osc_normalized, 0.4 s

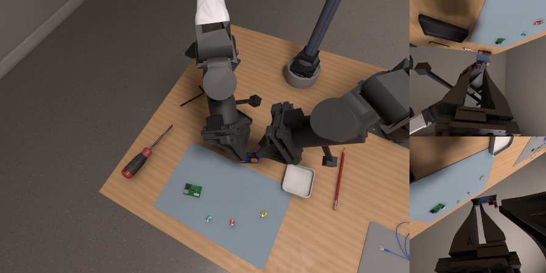R 378 -14 108, 58 55 -61, -28 83 48, 11. L 352 23 136, 28 -78 -56, 96 24 14, 26. Camera 569 60 625, -33 -30 -89, -54 84 -9

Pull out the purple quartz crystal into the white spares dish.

[0.000, -0.001, 0.000, 0.000, 0.000, 0.000, 0.98, 0.021, -0.055, -0.052, 0.000, 0.003, -0.003, 0.30]
